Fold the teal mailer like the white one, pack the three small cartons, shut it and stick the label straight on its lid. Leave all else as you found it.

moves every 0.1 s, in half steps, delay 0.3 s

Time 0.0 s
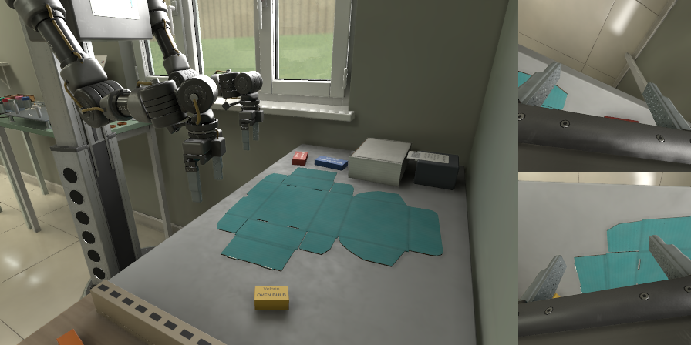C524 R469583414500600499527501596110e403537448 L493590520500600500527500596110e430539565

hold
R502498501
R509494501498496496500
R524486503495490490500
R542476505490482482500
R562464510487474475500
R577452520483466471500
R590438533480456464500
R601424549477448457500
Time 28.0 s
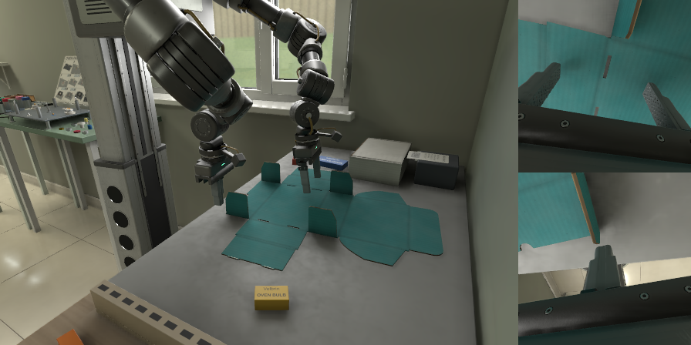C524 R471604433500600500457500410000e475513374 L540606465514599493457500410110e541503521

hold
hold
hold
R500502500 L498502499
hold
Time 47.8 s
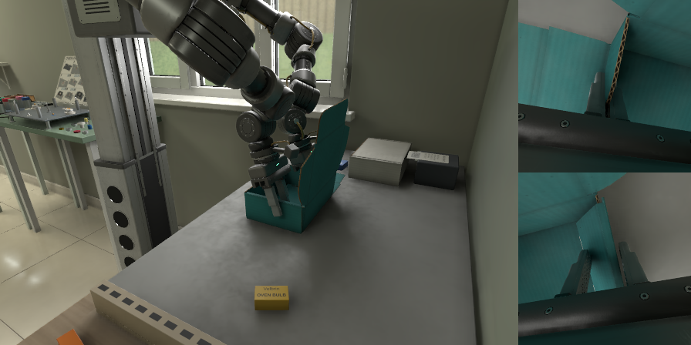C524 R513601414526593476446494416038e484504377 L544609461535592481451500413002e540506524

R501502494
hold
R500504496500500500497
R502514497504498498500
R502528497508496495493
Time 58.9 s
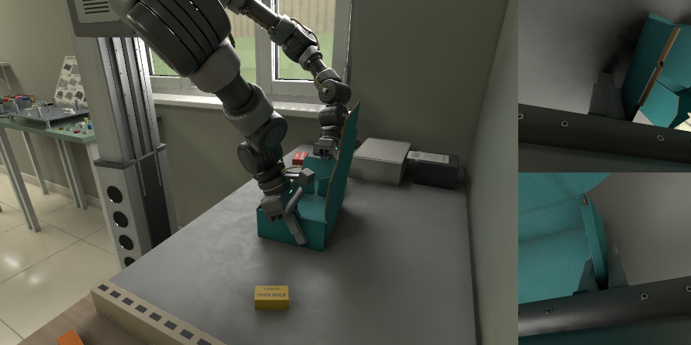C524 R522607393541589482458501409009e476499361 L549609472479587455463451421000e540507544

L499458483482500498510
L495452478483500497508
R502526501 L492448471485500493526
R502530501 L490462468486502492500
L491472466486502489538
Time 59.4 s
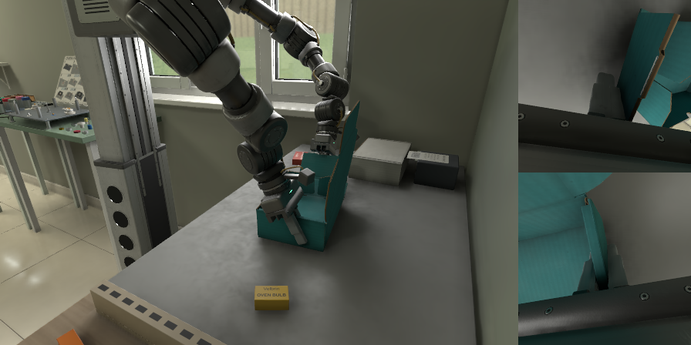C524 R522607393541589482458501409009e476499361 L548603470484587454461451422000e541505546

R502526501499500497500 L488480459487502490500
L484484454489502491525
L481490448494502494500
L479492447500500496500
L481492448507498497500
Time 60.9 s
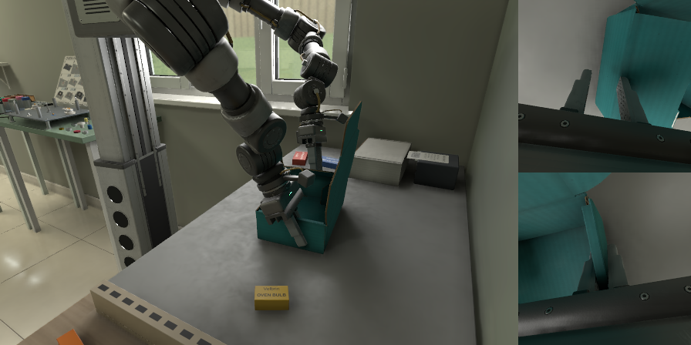C524 R522607391541589482458501409009e476498360 L540591452507593465453472416035e544501533

L497508479480504513495
L500512486462508523487
R503526514 L501512484447512528500
R503526511 L499508483442512530486
R503530507 L501508487441512527500
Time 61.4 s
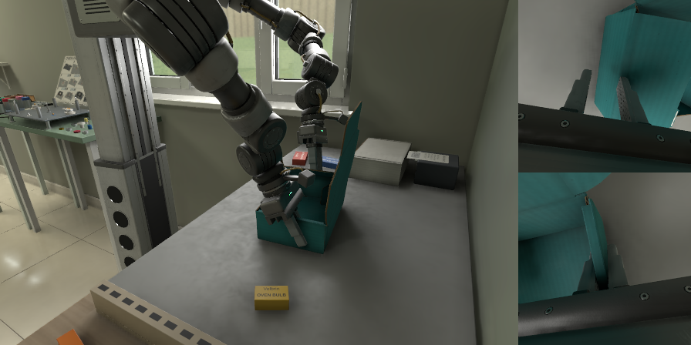C524 R522607391541589481457501409009e476498360 L540592452502591459453465419036e544502535

R501530503 L500506486445512525511
R500530500 L497502482456508517500
R501530498e488520504 L493494477471506513517
R501530498 L493490474484504507500
L487488471495502504500
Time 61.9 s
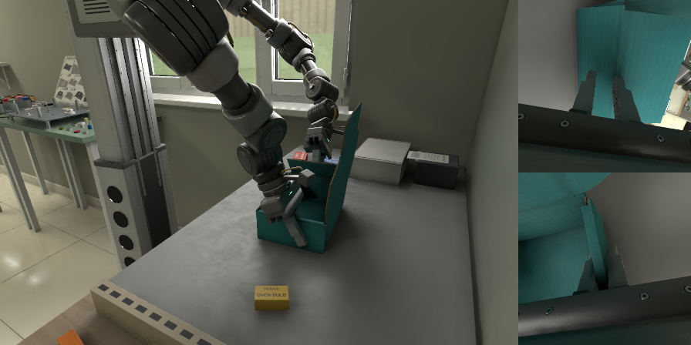C524 R522607391541589481457501410010e476499360 L540593450478562425459424449028e537510549

R503526499 L489492472512498496500
L490496470526494488500
R502526501 L491502469542490481503
L490508468553488476500
L488512467559486473500
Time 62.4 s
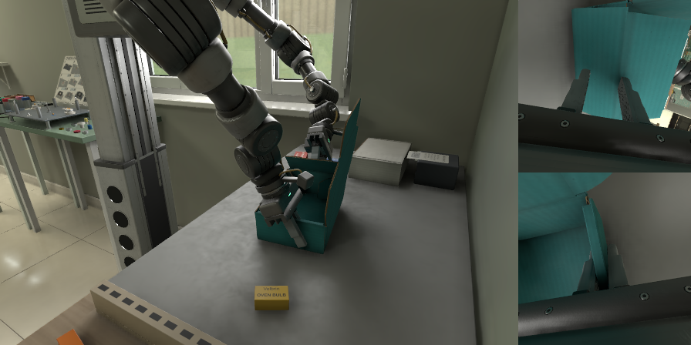C524 R522607391543589485459504409010e474498358 L539591449477559423459422452038e536512549

L490514468556486474500
L492510467537490483500
hold
L496508476
hold
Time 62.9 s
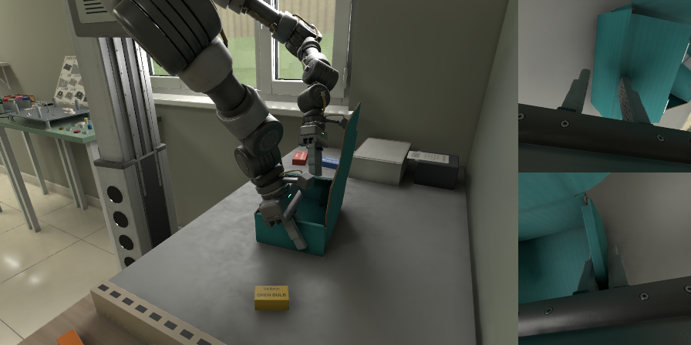C524 R521607389542589482459501409010e474498358 L539592449500590456453461421039e542504538

R504530512 L504510500
hold
hold
L504510500502500501497
hold
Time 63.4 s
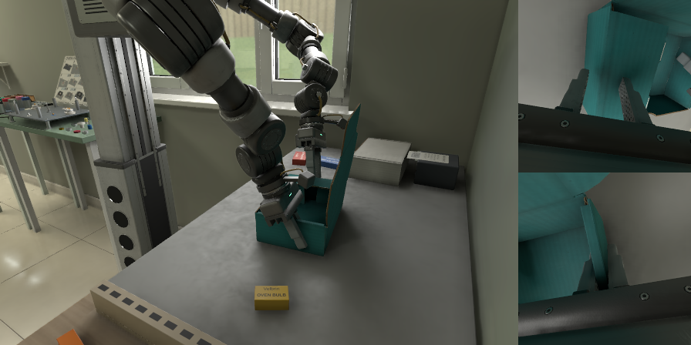C524 R522607389541589480458500409010e475499359 L538592445501591458453463420041e542504532

L504508500
hold
hold
hold
hold
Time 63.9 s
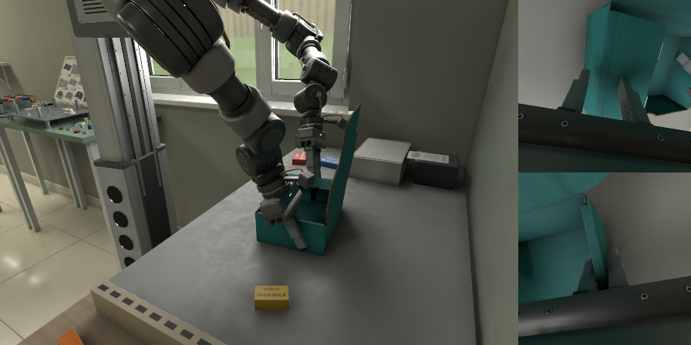C524 R522607389541589481458500409010e475499359 L538592445502591458454463420038e542504532

hold
L505508503512496496500
L507510504522492490493e503486450
R504526512 L506510501530492486500e499484429
L507514500532492482488
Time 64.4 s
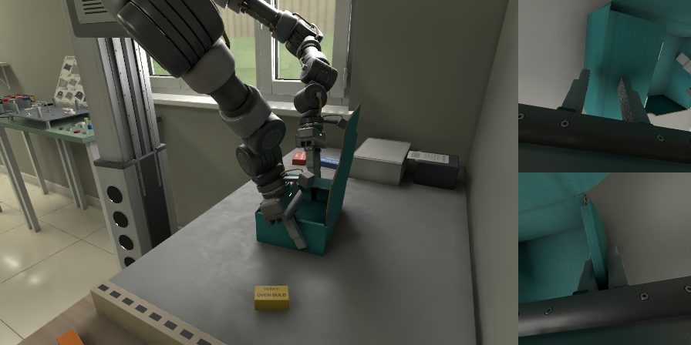C524 R522607389541589481458500409010e475499359 L538592445502591458454463419038e542504532

L509520496533492481500
L515524495530492481503
L520532491525492483500
L525536483516492482506
R503526511 L529538480511494479500
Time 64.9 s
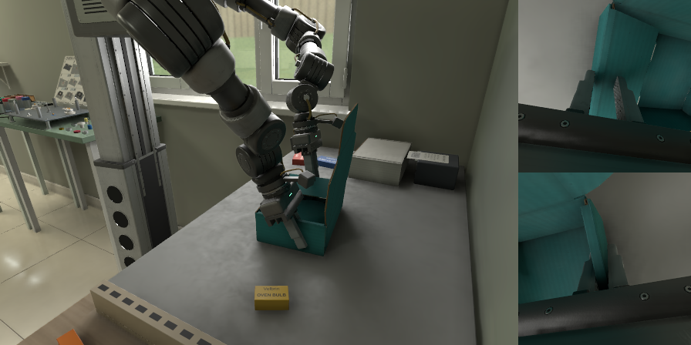C524 R522607389541589481458500409010e475499359 L537593444516597480456489411027e541502516

L528534482508494476503
L529532487507494478500
L527528491503494480500
L522522490
hold
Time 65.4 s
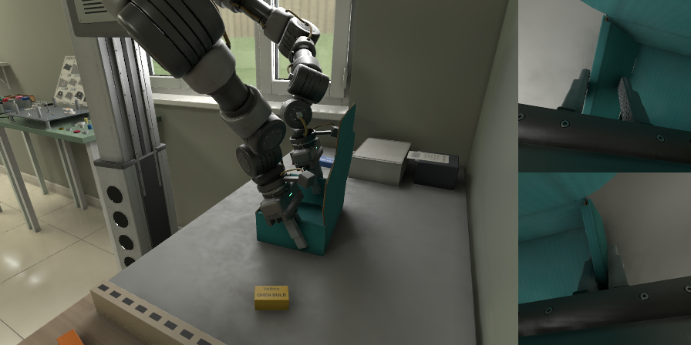C524 R522607389541589481457500409010e475499359 L541599441533594492460506408039e533504501

hold
L509512494500500500500
hold
L510520495497502501497
L513534494493502503497
L515542495491502504490
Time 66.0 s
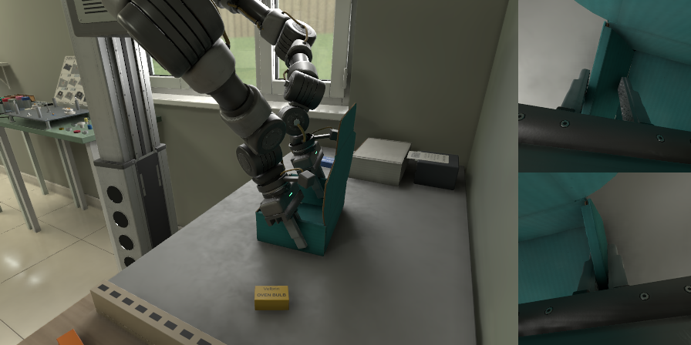C524 R522607389541589480457500410010e475499359 L543601441539592494462510408039e530506498

L512534496493502503500
L509524496496502502490
L511520502498500503490
L510520506499500502490
L513520510502500501490
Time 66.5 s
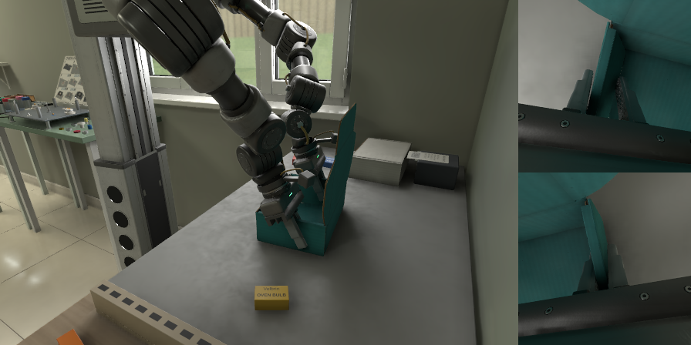C524 R522607389541589480457500410010e475499359 L545604441538592489460505408029e531506501

R503526511 L513520513504500500490
L515520514504500500491
R503530511 L515524514504500500492
L513524513507500500493
L514524511507498500494
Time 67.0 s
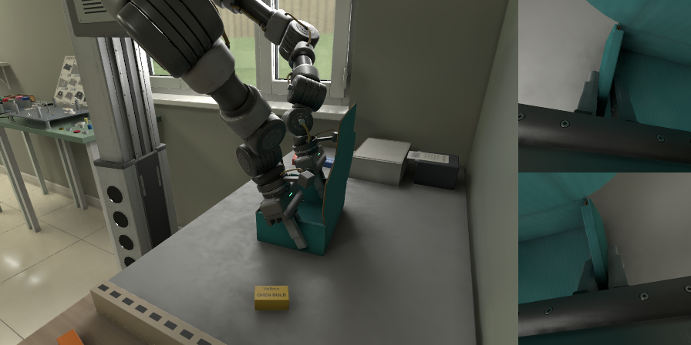C524 R522607389541589480457500410010e475499359 L545604442536592484459500409015e534506506

L514524508507498500495
L512524507
L514524508504498500505
L515524514506498499500
L517524518508496495511
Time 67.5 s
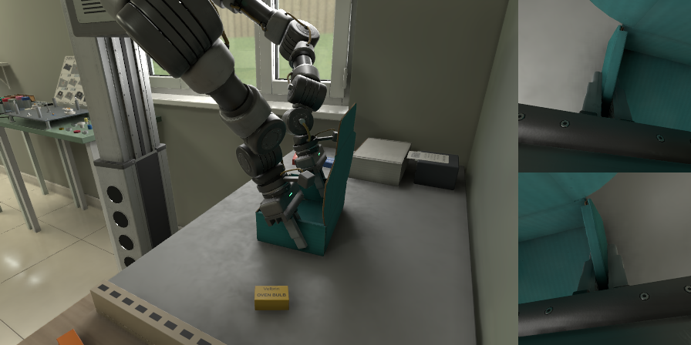C524 R522607389541589480457500410010e475499360 L545604443536592484459500409009e534506506

L520526522511494490500
L521530523511492486517
L521532523512490481500
L516524512509490482500
L511518509507494488500
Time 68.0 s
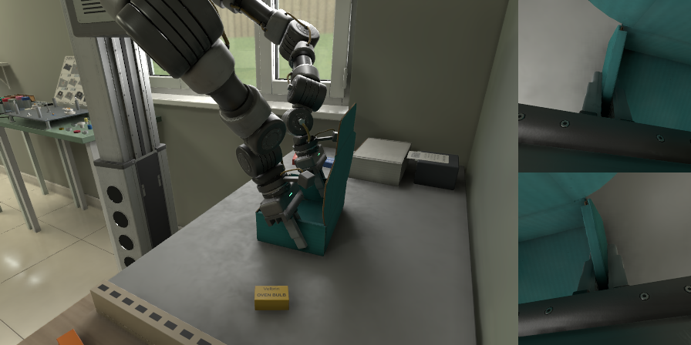C524 R522607389541589481457500410010e475499360 L546604443537592485459502409014e534506506

R502526508 L512520507
L510524506503496492500
L510528506
R502526508 L510534504
L508538503
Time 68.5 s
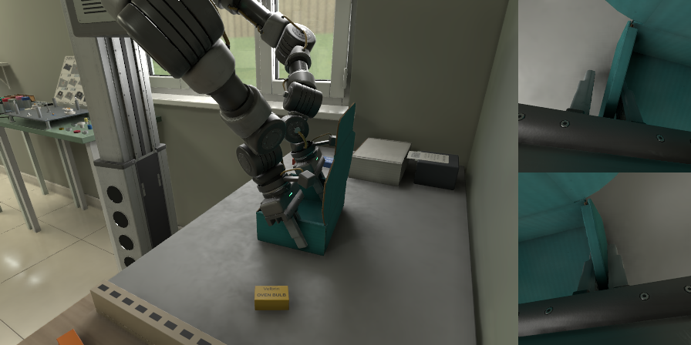C524 R522607390541589481457500410010e475499360 L547607445544589491462509408026e531508503

L507540500
L507538497
R502526508 L506526494
L506514490
L505500484495498490500
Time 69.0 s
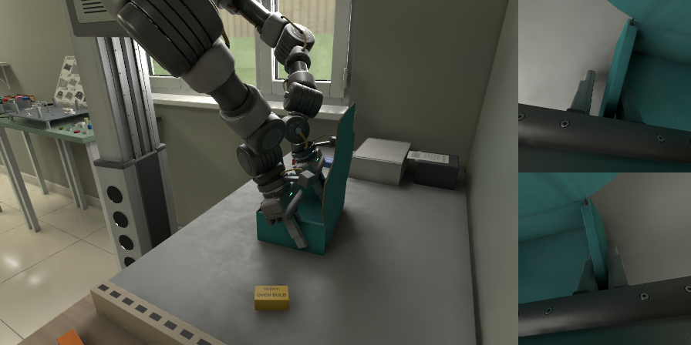C524 R522607390541589481457500410010e475499360 L547607445543590491462509408026e530508503

L503490480491500492500
hold
L505496496
L503500502
R502530508 L503504502
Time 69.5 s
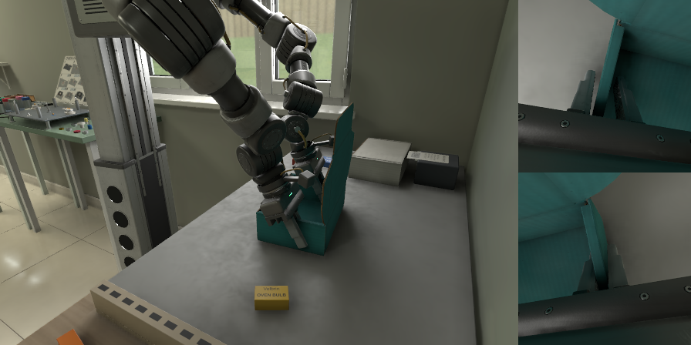C524 R522607390541589481457500410010e475499359 L546606442543589488461506408026e531508503

hold
L506508499
hold
hold
R499516506502500497515 L500476500
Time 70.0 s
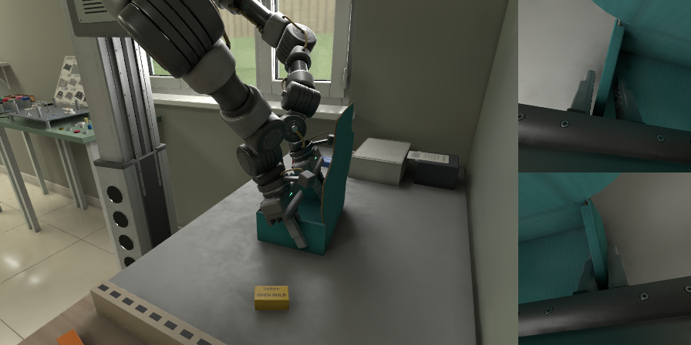C524 R522607390541589481457500410010e475499359 L546606443545588488462507408026e531508503

R496502502502502497500 L493446503
R489470503 L490414508499498502500
R483430501 L486398515496490502540e530470521
R475392499500498500500 L499398539484456514540e530480540
R467384484500492504531 L514418568473420528540e536472555
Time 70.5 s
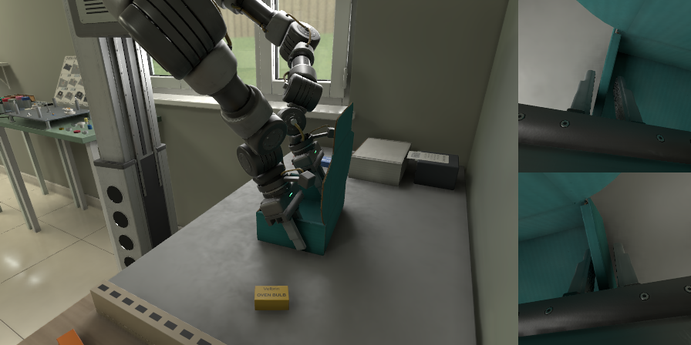C524 R522607390541589481457501410025e474499359 L546599443545588488462507408026e533506505

R459416441501482510500 L535446595471394536540e550448567
R452460399502472515500 L546462604472386537534e559420567
R445492369504466519500 L547472609478382536500e558408569
R445504365506466518500 L544474607484380533500e550410571
R449526377507466516500e407486452 L539484611491380530500e535426569
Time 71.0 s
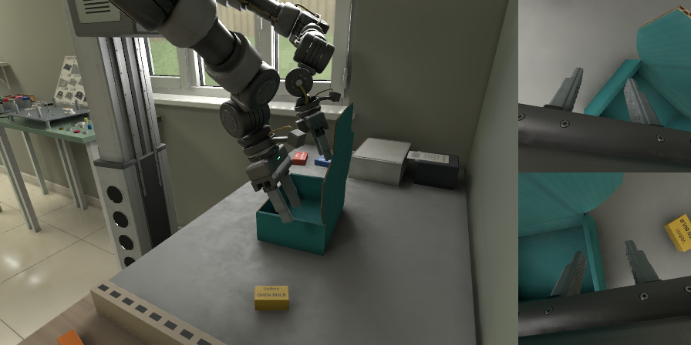C524 R514584383539591485464500407056e470485346 L548579458533594493516487402063e542499516

R456550400505466515500e433512475 L537500615495378527500e518460577
R475566442504474512500 L536516617500378523500e505490579
R494566480503484507500 L534526615505378522500e499500566
R502546501 L533532614512380519500e496506552
L531536609516380517500e493518538
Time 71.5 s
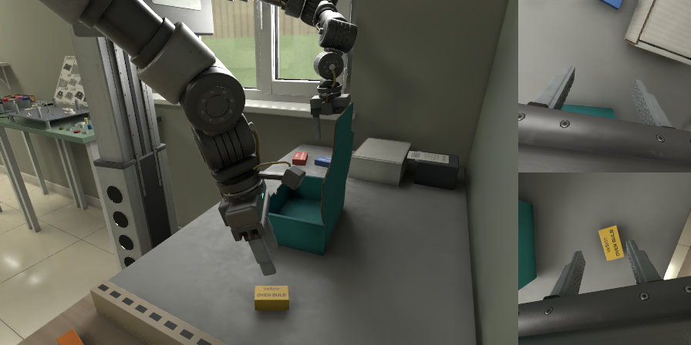C524 R501590354528596499491501400056e448476331 L558575484510599504593492465075e553480534

L524554590523380512500
L515572566527390510500
L506578536519428507500
R501502498 L503566514510466504500
L503538502
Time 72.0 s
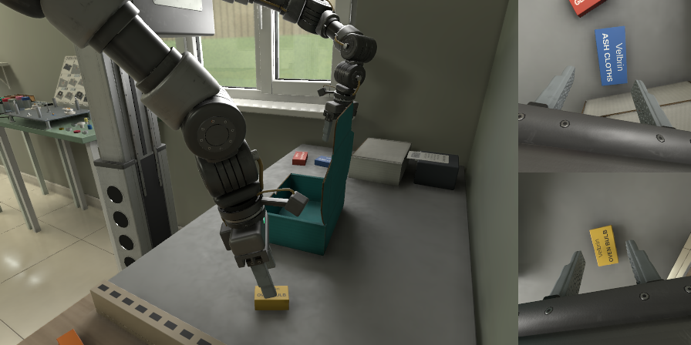C524 R501598353526597501496502400056e449481333 L566586510485598514578503563075e551484545

L500516500501500498500
hold
hold
hold
hold
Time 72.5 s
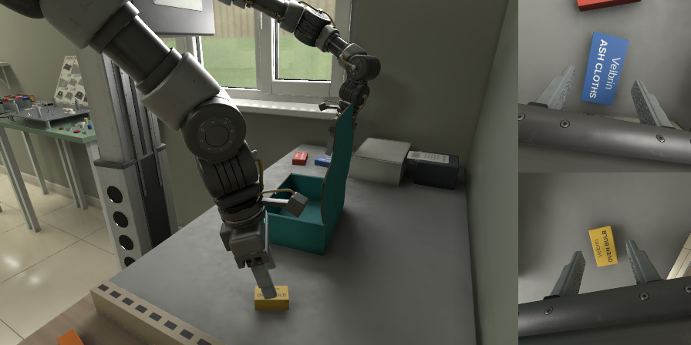C524 R501598353526597501496502400056e449481333 L566597513479596516560500580075e548494537

R500502500
R497504501 L497498501
R497504501 L496498502
hold
hold
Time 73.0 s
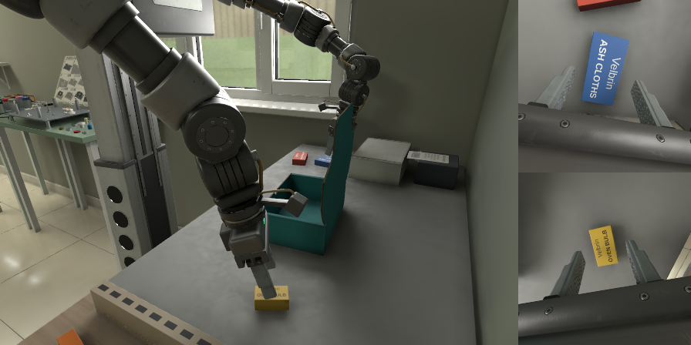C524 R501598353526597501496502400056e449482333 L566597513479596516561500579075e548494537

hold
R503516502497500501500 L499520502
R505532503496500500497 L498538503500498500497
R504544505 L497552505
R503542502 L501550503498500499500
R502536501498502499497 L500542500498500499497
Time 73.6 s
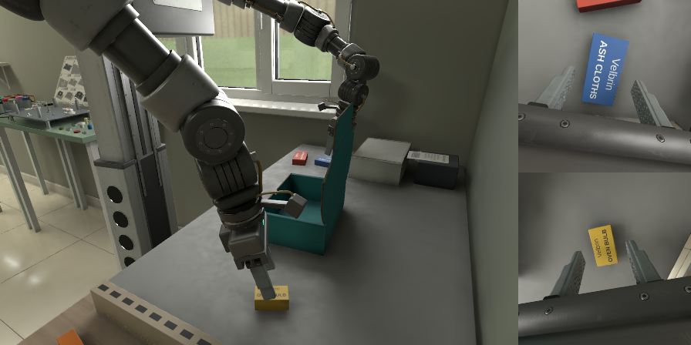C524 R501599353526597501496502400056e449482333 L566597513479596516561500579075e548494537

R500524500 L500528500
R500512500 L498514499
L500506500
hold
R500500500500500500497 L500500500500500500497
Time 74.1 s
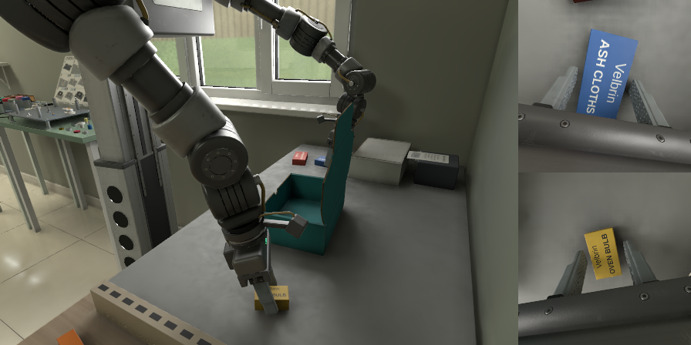C524 R502608354526597498495500400050e452490337 L566608514479597515560500580069e544501530

hold
R498500499500500500497 L500500500500500500497
hold
R500500500500500500497 L500500500500502500497
hold
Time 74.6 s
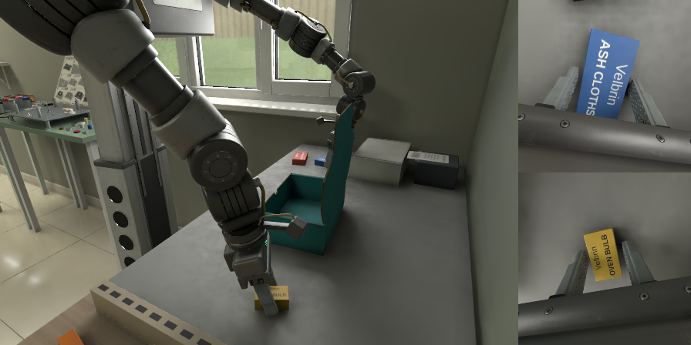C524 R502609354526596498495500400047e452490338 L565609514479597515560500580066e543502530

R500500500500500500497 L500500500500500500497
hold
R499500502500500500497 L500500500500500500497
R499500502
R500500500500500500497 L500498500500500500497
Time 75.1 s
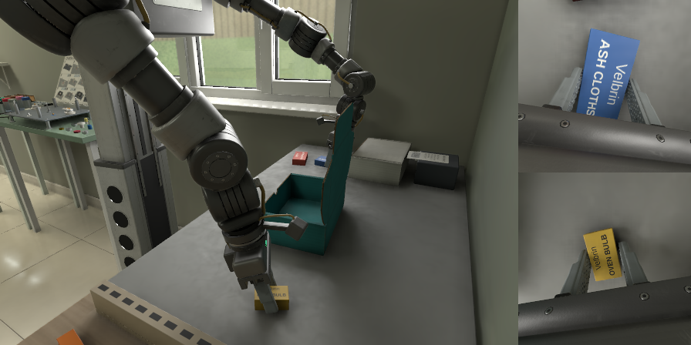C524 R502609354526596498495500400038e452490338 L566609514479597516561500580057e543502530

hold
R500500500500500500497
hold
hold
hold
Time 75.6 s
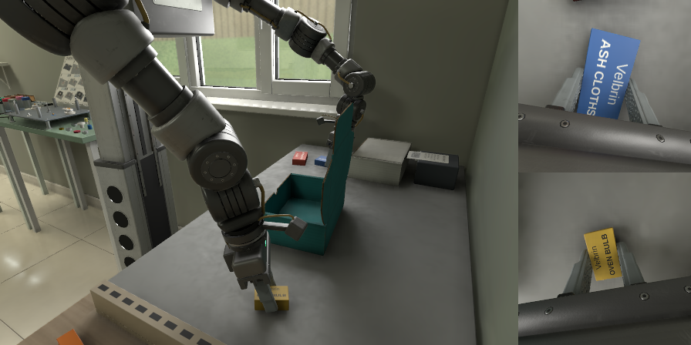C524 R502609354526597498495500400033e452490338 L566609514479597515560500580053e543502530

hold
L499500502
L497500501
L497500501
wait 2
L500474500
L500446500500504500500
L502410501491528499500e537432577
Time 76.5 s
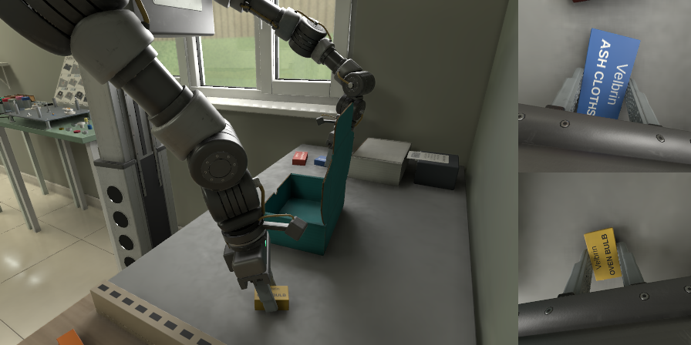C524 R502609354526597498495500400033e452490338 L565609514479597515560500580053e543502530

L497394498484558499500
L489392479478586498500
L477412453476604497500
L465446420479614496500
L457478398482616496500
